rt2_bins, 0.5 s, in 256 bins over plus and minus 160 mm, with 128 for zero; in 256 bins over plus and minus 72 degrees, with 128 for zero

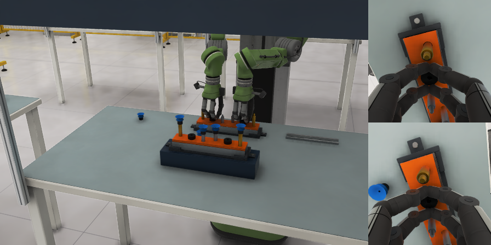R 468 -122 61, 0 0 -100, -97 26 0, 0, tips 19 -6 142, 18 1 143, -18 4 143, -18 -3 142. L 469 7 63, 0 0 -100, 97 -26 0, 0, tips 19 5 144, 18 -7 147, -18 -6 144, -18 6 145. Base. Camera 1905 266 726, -85 -31 -42, -33 94 -3

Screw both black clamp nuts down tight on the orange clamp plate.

0 129 128 135 128 128 100 255 127 129 129 128 127 128 128 127 129 128 130 128 128 128 135 128 128 100 255 127 123 126 128 134 124 128 134 126 128 121 124 128 128 128
